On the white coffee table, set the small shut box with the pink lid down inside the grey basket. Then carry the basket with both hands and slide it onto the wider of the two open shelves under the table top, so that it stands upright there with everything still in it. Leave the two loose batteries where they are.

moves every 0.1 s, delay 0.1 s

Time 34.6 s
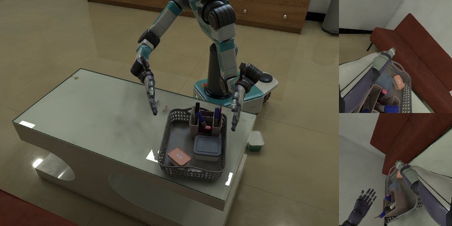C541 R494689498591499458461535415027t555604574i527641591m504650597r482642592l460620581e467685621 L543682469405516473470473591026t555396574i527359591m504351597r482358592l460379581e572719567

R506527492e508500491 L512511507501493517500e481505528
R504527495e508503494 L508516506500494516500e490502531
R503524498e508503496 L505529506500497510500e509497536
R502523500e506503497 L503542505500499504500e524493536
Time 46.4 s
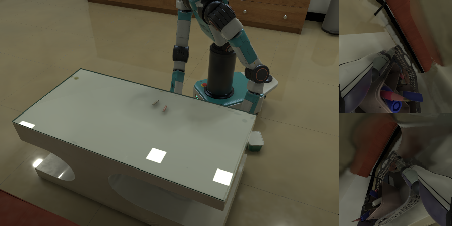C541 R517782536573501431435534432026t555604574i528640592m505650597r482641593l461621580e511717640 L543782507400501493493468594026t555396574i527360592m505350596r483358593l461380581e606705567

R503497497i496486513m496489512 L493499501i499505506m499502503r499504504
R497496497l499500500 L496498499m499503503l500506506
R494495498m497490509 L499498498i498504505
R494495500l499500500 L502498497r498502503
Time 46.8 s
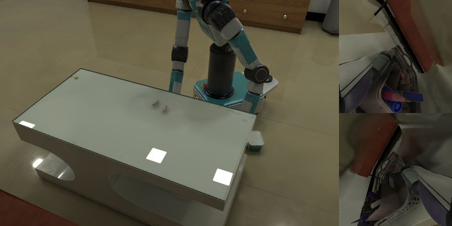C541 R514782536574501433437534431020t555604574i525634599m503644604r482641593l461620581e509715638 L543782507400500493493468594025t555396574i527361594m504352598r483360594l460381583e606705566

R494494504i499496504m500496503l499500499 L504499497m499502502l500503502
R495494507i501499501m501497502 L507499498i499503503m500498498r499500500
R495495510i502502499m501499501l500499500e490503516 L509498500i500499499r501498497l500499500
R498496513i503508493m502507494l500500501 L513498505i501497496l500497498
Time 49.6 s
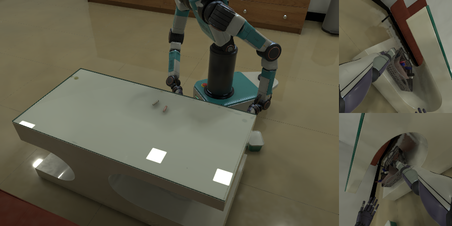C541 R525769585583500444448534422026t555604574i526641592m504650597r482641593l460621580e506715696 L581769552400498494495467594025t555396574i526360592m504351597r483359592l460379580e624686591

hold
hold
hold
hold
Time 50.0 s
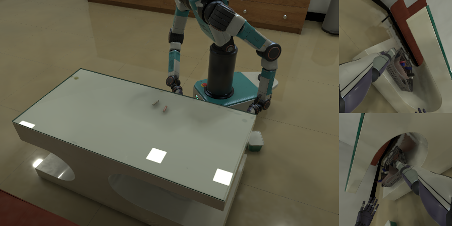C541 R525769585583500444448534422026t555604574i526641592m504650597r482641593l460621580e505715696 L581769552400498494495467594025t555396574i526360592m504351597r483359592l460379580e624686591

hold
hold
hold
hold
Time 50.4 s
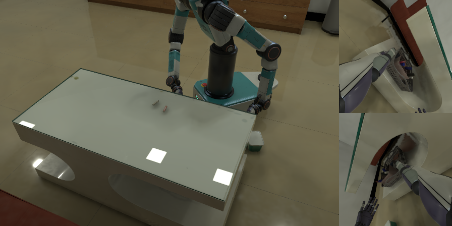C541 R525769585583500444448534422026t555604574i526641592m504650597r482641593l460621580e505715696 L581769552400498494495467594025t555396574i526360592m504351597r483359592l460379580e624686591

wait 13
L500500500
hold
R500500500
done
